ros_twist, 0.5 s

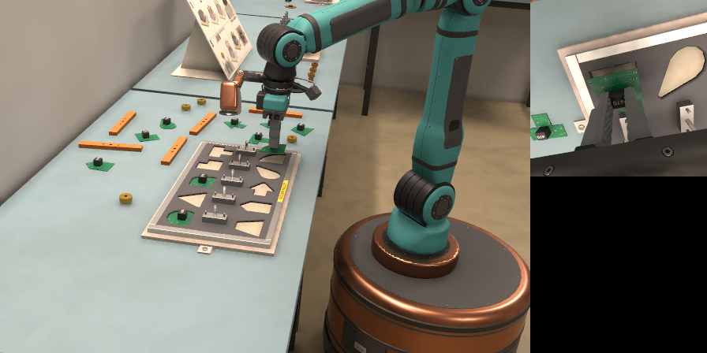R 500 315 62, 0 0 -100, 9 100 0, 15. Camera 462 1683 647, 4 -90 -44, -100 -7 6

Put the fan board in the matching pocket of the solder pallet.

twist: {linear: {x: 0.001, y: 0.000, z: -0.024}, angular: {x: 0.00, y: 0.00, z: 0.00}}
gripper: {position: 0.000}
